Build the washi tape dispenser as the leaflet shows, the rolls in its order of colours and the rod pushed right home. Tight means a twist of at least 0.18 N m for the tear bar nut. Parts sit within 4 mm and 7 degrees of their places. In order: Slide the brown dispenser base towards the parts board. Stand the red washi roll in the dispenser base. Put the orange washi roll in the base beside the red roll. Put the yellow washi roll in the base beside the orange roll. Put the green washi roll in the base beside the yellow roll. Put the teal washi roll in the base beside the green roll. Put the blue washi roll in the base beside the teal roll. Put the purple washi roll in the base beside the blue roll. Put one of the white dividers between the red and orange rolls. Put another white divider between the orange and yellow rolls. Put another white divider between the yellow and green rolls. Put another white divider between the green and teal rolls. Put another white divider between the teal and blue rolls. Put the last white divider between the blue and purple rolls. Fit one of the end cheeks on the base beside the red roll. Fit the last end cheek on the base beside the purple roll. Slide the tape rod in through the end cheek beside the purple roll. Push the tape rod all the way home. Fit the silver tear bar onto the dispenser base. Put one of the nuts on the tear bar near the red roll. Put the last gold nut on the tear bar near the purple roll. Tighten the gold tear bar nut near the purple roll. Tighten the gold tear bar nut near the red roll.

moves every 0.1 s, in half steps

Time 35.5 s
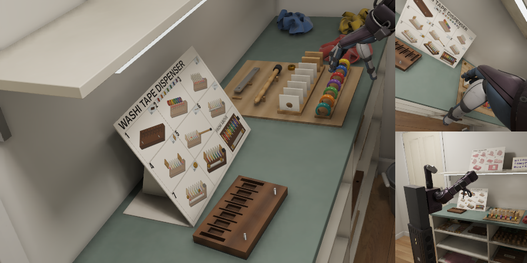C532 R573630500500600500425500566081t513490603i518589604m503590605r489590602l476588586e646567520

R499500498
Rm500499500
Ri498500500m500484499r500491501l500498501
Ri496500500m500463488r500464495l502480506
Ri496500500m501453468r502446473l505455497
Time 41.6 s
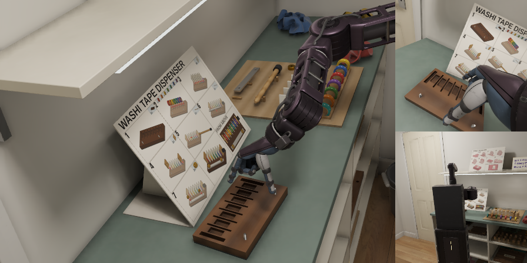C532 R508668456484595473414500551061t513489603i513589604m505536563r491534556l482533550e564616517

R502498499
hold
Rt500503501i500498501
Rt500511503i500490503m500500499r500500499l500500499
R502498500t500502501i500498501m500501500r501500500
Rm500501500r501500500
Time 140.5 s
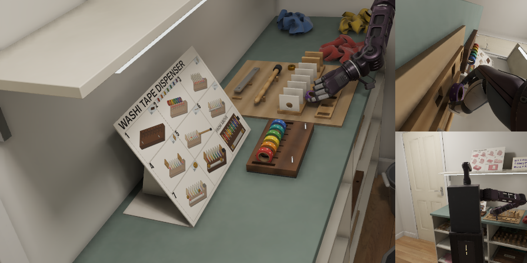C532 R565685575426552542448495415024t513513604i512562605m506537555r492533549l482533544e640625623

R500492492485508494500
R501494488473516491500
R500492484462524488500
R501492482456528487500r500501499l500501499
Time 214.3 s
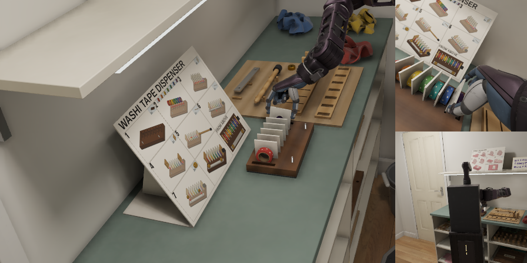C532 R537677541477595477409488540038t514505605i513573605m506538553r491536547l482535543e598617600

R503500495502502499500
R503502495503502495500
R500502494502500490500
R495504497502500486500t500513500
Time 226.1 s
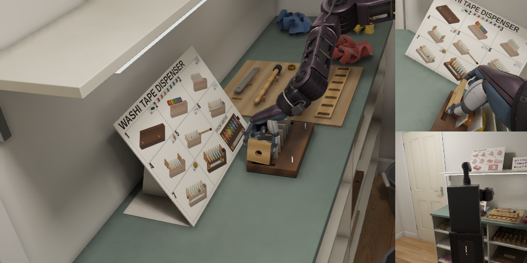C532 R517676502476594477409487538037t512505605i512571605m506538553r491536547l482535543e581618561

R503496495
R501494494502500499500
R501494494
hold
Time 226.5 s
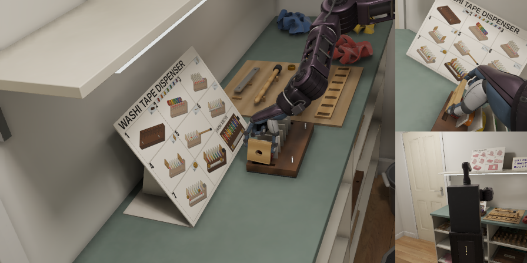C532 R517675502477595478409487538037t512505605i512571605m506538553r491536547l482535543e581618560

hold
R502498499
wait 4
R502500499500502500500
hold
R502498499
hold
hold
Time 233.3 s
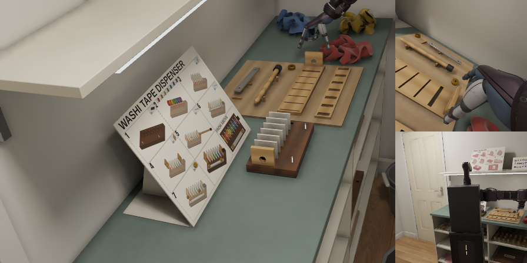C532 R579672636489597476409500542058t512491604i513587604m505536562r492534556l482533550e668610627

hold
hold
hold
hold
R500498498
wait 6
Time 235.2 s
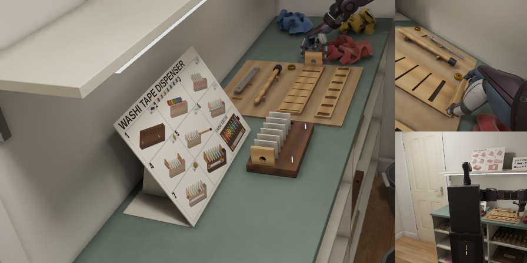C532 R578681635489597476409500542039t513504605i513574605m505536562r492534556l482533550e665611627

R501500496t500502500i500496500r500500499
Rt501512500i501488500m500500498r500500498l500500498
Rt501520499i501480499m500500497r500500497
Rt501521499i501480499l501500498
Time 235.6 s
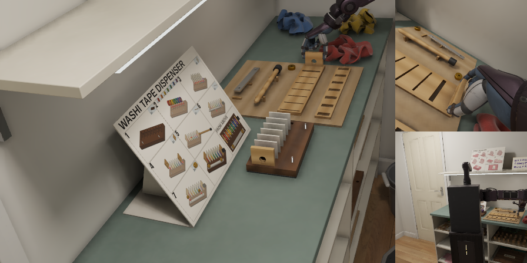C532 R579681635489597477409500542037t513505605i513572605m505537560r492534553l482533548e665611627

Rt501524497i501477497m500500497r500500498l501501498
Ri502477497r500500498
Rm500500497r500500498l500500498
Rr500500498l500500498
R499496498
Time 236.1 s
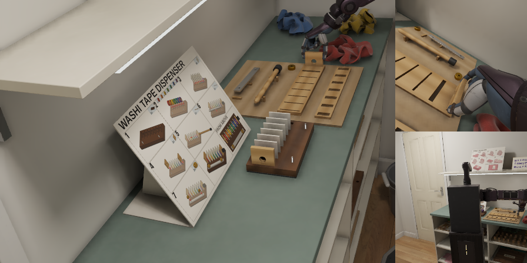C532 R579681635489597477409500542036t512506605i513572606m506537556r492534551l482533546e665611627

R499490498m500500498r500500498l500500498
R499480498
R499474496
R498470491m500501498r500501499l500501499
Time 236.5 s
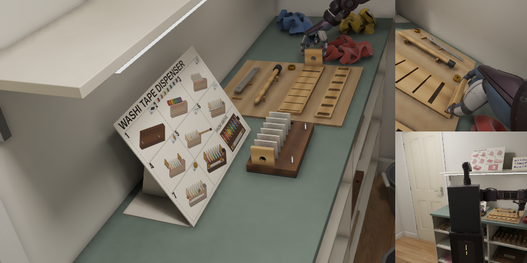C532 R578677635489597477409500542036t512506605i513572606m506537554r492533549l482533544e666610627

R492470482
R479476453501500502500
R466484425501498504500
R458488407501498504500r500501499
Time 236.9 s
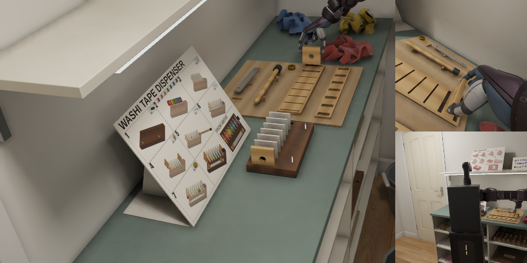C532 R574672626488597477409498542037t512506605i513572606m506538553r492534548l482534543e665610627

R455490402501498504500
R455492402499498504500
R455492404499498504500e435494502
R455492402499498504500e428492498
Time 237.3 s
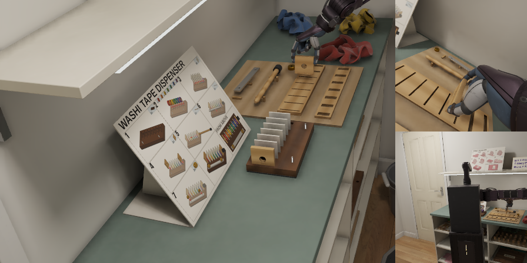C532 R564670606485596477409495541037t512506605i513572606m506538553r492535547l482535543e653609627

R455490402500500506500e423492493
R456490404500500506500
R457490402
R457492402499498504500
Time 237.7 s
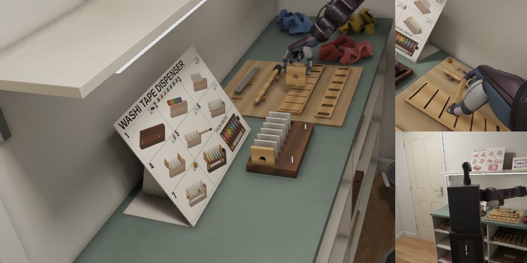C532 R554668585482596477409492540037t512506605i513572606m506538553r492535547l482535543e636608624

R455492402501498504500
R456490404501498504500
R456490404501498504500e413498453
R456490404500498506500e415500445
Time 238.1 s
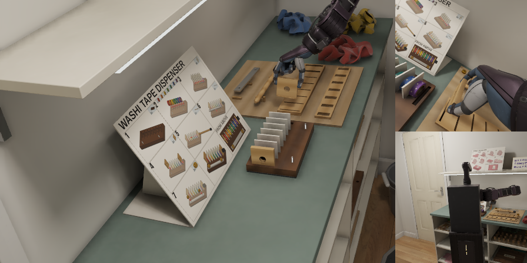C532 R544667564479595478408489539037t512506605i513572606m506538553r492535547l482535543e616609616

R461496411e427508446
R472518431e445518455
R482538458500500502500e465528466
R492542482e484528481
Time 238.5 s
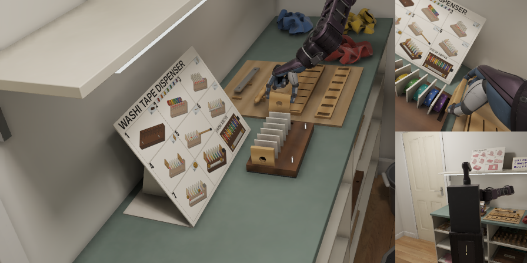C532 R537670549477595477409487538037t512506605i513572606m506538553r492535547l482535543e603613606

R500536494e494518492
R502520499e499510498
Re502508500
hold
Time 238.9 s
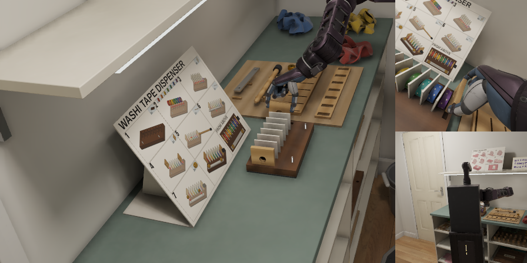C532 R537676548477595477409487538037t512506605i513572606m506538553r492535547l482535543e602616605

hold
hold
hold
hold
R502498499
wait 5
Rt502524497r499501499l500501500
hold
hold
hold
R499500498
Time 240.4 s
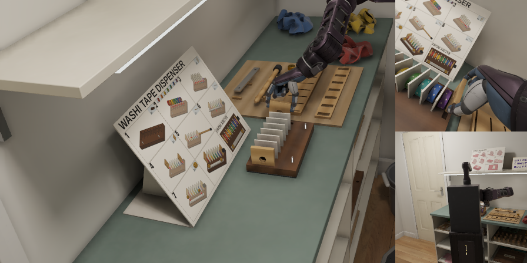C532 R537675549477595477409487538037t513506605i513572606m506538553r491536547l482535543e603616605

R501502496
R503502497500502500500
R507500496
R509500496
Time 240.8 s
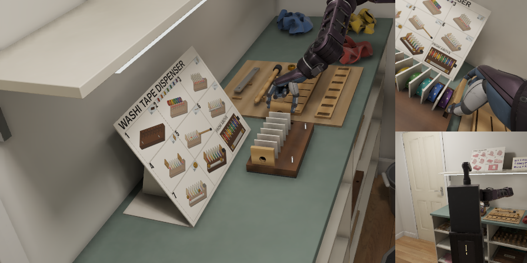C532 R538676548477595477409487539037t513506605i513572606m506538553r491536547l482535543e603616604

R509500498
R509500498
R507500496
R507502496
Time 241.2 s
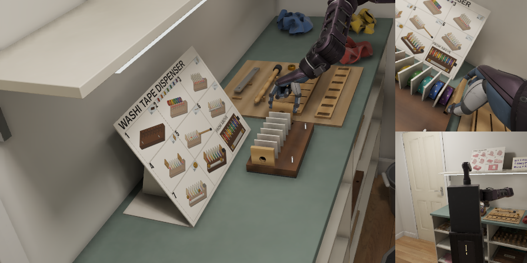C532 R539676548477595477409487539037t513506605i513572606m506538553r491536547l482535543e603617605

R505502495
R503502495503500495500
R500504494503500488500
R495506495502500486500
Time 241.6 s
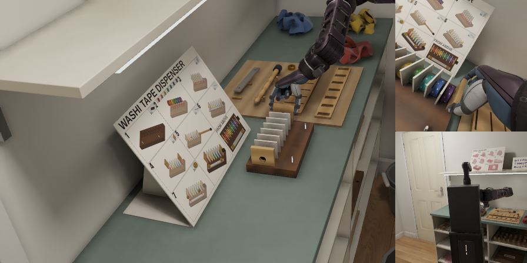C532 R539677547482596479408491539037t513506605i513573606m506538553r491536547l482535543e602616604

R493504496500500485500
R494504500497500487500
R496506501496500491500
R500508500
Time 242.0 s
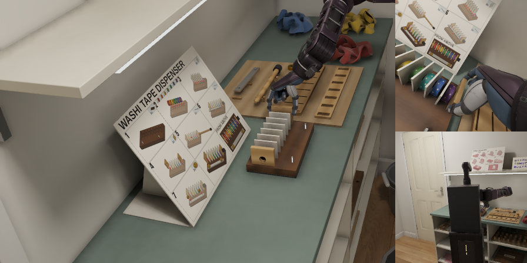C532 R538679548490597477408500539037t513506605i513573606m506538553r491536547l482535543e600615602

R502508499
Re497494497
hold
hold
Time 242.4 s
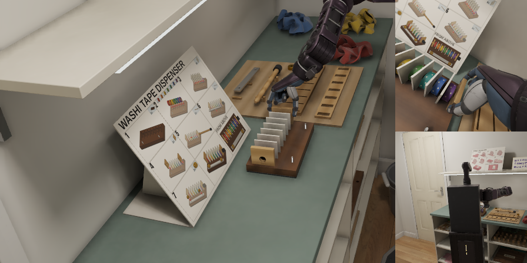C532 R538680548490597477408500539037t513506605i513573606m506538553r491536547l482535543e600614602

R500498498t502519498i501481498
Rt500507500i500493500
Rt500499500i500501500
R500496498t500497500i500503500
R500488498t500496500i500505500
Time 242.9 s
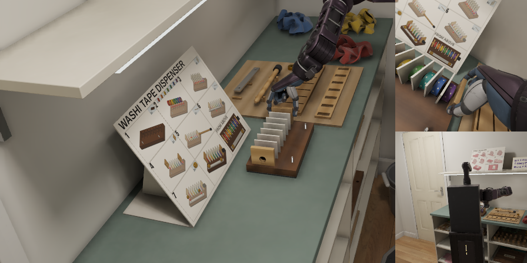C532 R538680548490597477408500539040t513504605i513575606m506538553r491536547l482535543e600614602

R502478499t500492500i500508500m500499504r500500501l500500502
R503464497t500494500i500505500m500500505r500498505l501498504
R503456497m500500505r500499504l501497504
R500460498m500500505r501498504l501498504
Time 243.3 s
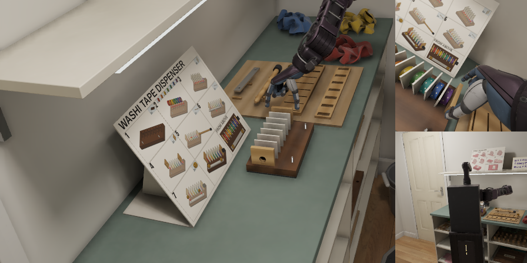C532 R538673547490597477408500539050t513497605i513581606m506537557r491535551l482534546e601611603

R500474498m500500504r500498503l500500502
R500486498m500500504r500499503l500500502
hold
Rl500500501
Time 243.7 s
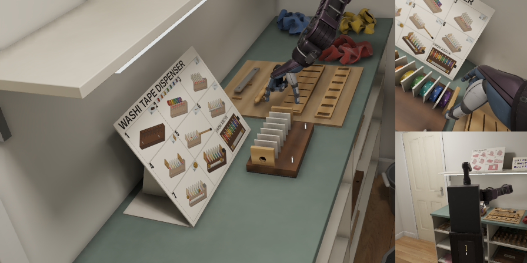C532 R538669548490597477408500539050t513497605i513581606m506537562r492533554l482533549e601609604

Rr500501501l500500501
Ri500501500
Ri501502500m499499504
Rt500497500i503504500m499504519
Rt500495499i506506499m499520535
Rt500494499i506505499m499546537
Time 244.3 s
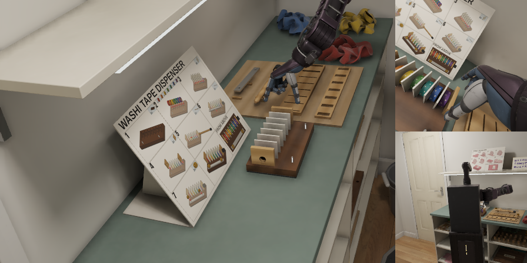C532 R538669548490597477408500539057t513494604i516586605m504541583r492534555l482533550e601609604

Rm499543524
Rm502531506
Ri501501500m502515500
Rt500499500m501508499
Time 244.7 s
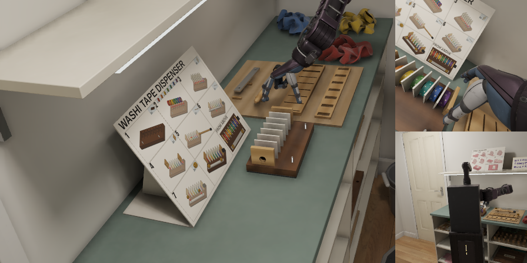C532 R538669548490597477408500539081t513490603i520589605m505586606r492534555l482533550e601609604

hold
R502500507502500500500t500512501i500488500m500489499
R500502523i500488501
R500506548505502497500t500512501i500489500m500489500
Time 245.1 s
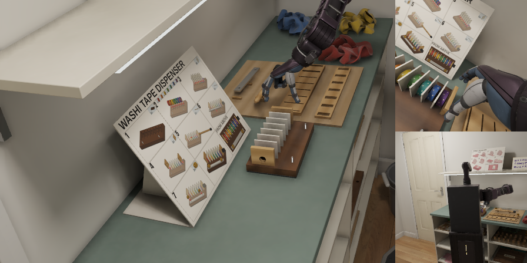C532 R538670550490597478408499539070t513497605i520578606m505580605r492534555l482533550e602609605

R501510577509502496500i500489500m500488500e530490528
R500514595512502495500t500505499i500489500m500488500
R501514601512502495500t500509500i500495500m500490500
R500516603512502495500t500510500i500496500
